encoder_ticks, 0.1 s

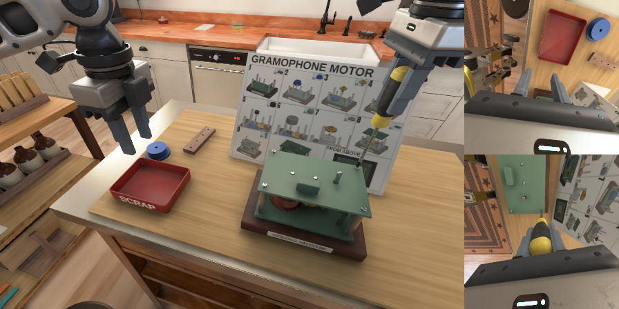R joints 128 18 -121 71 -51 88 118, 511 -120 289, 0 0 -100, 97 24 0, 29. L joints 101 69 -81 119 103 -104 -37, 360 284 223, 0 0 -100, 100 2 0, 38. Torso joints 485. Base. Head 18 41. Camera 120 26 456, 72 24 -66, 31 -95 0
3502,2256,668,2852,1468,3044,3388,29,3197,2829,1123,3400,3219,862,1629,38,485,0,0,2048,2255,2514

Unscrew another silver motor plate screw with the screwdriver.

3485,2268,691,2863,1444,3046,3259,19,3197,2829,1123,3399,3219,863,1628,38,485,0,0,2048,2255,2514
